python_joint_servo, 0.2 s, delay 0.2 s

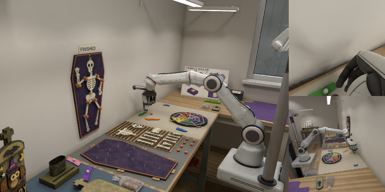R joints -4 40 63 -55 72 49, 819 -41 31, -2 0 -100, 61 -79 -1, 7, tips 25 46 154, 25 88 157, 9 61 105, -14 57 94, -30 55 85. Torso joints 306. Base. Camera -105 1407 641, 52 -81 -28, -83 -56 5
arm.servo_j([-0.077, 0.691, 1.094, -0.960, 1.257, 0.858])
arm.gripper.move(0.007)
arm.move_thumb(0.025, 0.046, 0.154)
arm.move_index(0.025, 0.088, 0.157)
arm.move_middle(0.009, 0.061, 0.105)
arm.move_ring(-0.014, 0.057, 0.094)
arm.move_little(-0.030, 0.055, 0.085)
torso.move(0.306)
base.move(0.000, 0.000, 0.000)

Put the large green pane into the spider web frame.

arm.servo_j([-0.077, 0.695, 1.100, -0.950, 1.227, 0.878])
arm.gripper.move(0.006)
arm.move_index(0.025, 0.087, 0.157)
arm.move_middle(0.009, 0.061, 0.106)
arm.move_little(-0.030, 0.056, 0.085)
